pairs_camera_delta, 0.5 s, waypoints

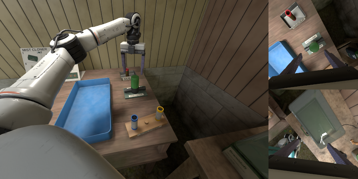R 466 167 12, 0 79 62, 82 36 -45, 128. L -7 -115 585, 0 78 62, 98 14 -17, 100. Base. Head 35 38. Camera 1322, 0 -79 -62

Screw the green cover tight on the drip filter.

R: position x=-1 y=+0 z=+0 | L: position x=-21 y=+12 z=-25 rotation rx=-0.5 ry=-6.3 rz=-5.1 | base forward=+0 left=+0 turn_left=+0.0
